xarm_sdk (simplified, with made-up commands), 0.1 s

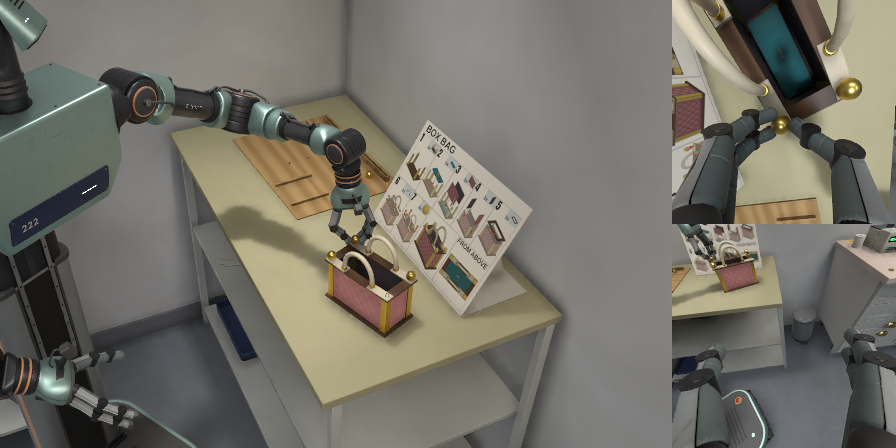R 411 -152 216, 50 71 -50, 82 -58 0, 126, tips 0 -75 146, 12 74 147, -12 74 147. L 462 505 137, 15 -3 -99, -68 -73 -8, 12, tips 0 14 144, 12 -15 146, -12 -16 146. Base. Camera 1192 -638 1251, -44 65 -62, 82 57 1
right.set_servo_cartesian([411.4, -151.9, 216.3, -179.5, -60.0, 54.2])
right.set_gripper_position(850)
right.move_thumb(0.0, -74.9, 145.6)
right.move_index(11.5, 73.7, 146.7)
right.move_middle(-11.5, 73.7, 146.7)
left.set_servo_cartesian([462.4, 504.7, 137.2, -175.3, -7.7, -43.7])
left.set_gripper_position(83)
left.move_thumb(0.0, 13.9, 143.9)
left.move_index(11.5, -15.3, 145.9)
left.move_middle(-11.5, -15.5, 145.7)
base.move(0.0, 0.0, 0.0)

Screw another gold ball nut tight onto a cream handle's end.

right.set_servo_cartesian([411.4, -151.9, 216.3, -179.5, -59.9, 54.2])
right.move_index(11.5, 73.6, 146.8)
right.move_middle(-11.5, 73.6, 146.8)
left.set_servo_cartesian([462.4, 505.9, 137.1, -172.0, -4.5, -71.6])
left.set_gripper_position(0)
left.move_thumb(0.0, 5.8, 140.7)
left.move_index(11.5, -7.2, 142.8)
left.move_middle(-11.5, -9.3, 143.4)
base.move(0.1, 0.0, 0.0)
